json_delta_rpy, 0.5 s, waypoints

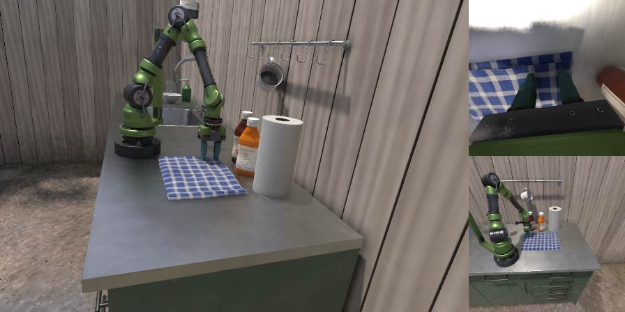R 281 31 17, 0 0 -100, 80 60 0, 40. Camera 561 -962 385, -17 93 -32, 97 22 11

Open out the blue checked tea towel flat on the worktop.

{"arm": {"position": {"x": -0.1, "y": -0.1, "z": -1.6}, "grip": 0.36}}
